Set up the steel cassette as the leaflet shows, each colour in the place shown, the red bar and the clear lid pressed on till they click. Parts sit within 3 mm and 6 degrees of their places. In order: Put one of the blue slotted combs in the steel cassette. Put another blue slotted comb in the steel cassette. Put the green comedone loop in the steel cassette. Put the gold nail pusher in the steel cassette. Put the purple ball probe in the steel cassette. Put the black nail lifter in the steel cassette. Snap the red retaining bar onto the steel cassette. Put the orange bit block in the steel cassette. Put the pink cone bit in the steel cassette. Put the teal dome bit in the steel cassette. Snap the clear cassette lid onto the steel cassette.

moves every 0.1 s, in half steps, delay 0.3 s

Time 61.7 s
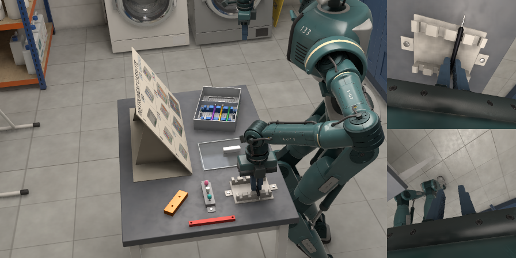C537 R539754745500600500518500598026e604705780 L530780546500600500599500512007e591700511

L495434512500502500500
L490426529500504500500
L477446560500506498500
L468476589502508498500
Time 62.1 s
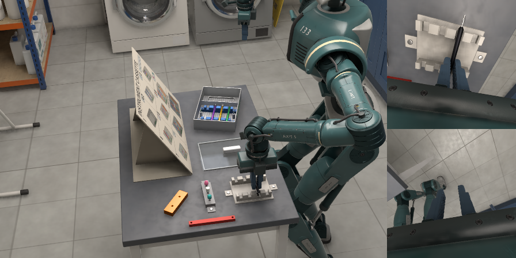C537 R539754745500600500518500598026e604705780 L529774546500600500599500512007e593699511

L461496602502508498500
L461504604500508500500e388540524
L461506606500510500500
L463506604500510502500
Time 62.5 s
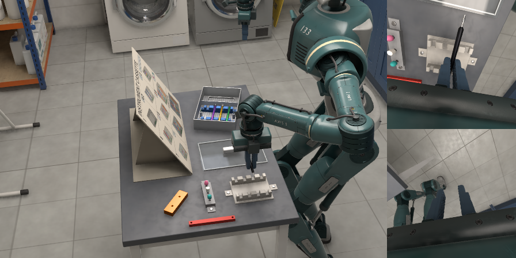C537 R539754745500600500518500598026e604705780 L524764560500600500600500507007e578706512

L463508606502510500500
L463508604500508500500
L461506604500508500500
L461506604500510502500
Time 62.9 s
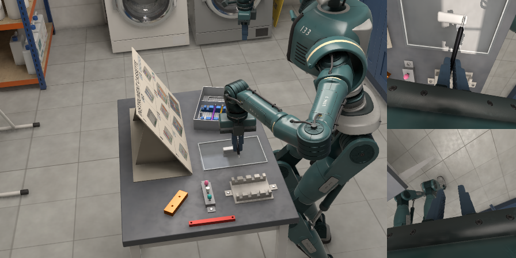C537 R539754745500600500518500598026e604705780 L516766583500600500600500500007e554714521

L463506602502510500500
L463506604502508500500
L461506606500508502500
L463506604500510502500e444502595
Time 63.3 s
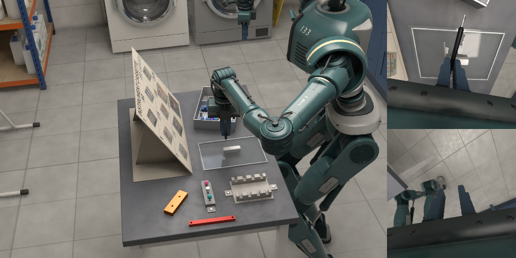C537 R539754745500600500518500598026e604705780 L508767605500600499600500493007e535719538

L463506602502510500500
L462506598502508500500
L469506583500508502500
L475504564500506502500
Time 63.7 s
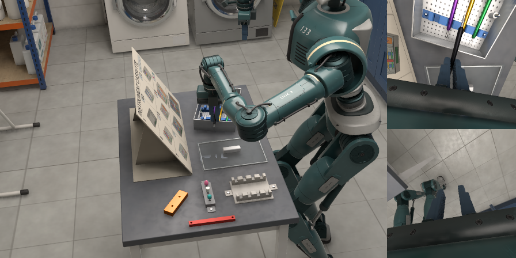C537 R539754745500600500518500598026e604705780 L500768628500600499599499486007e522721559

L485502535
hold
L500500500
hold
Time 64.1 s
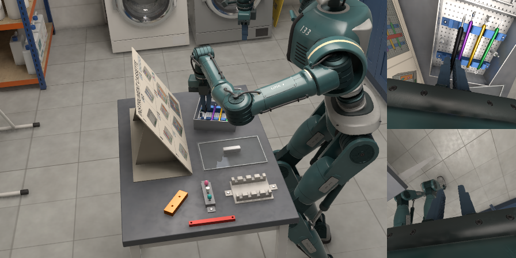C537 R539754745500600500518500598026e604705780 L494769644501600499598499481007e518721574

hold
L500506500500500502500
L500514500
L500524500500500502500
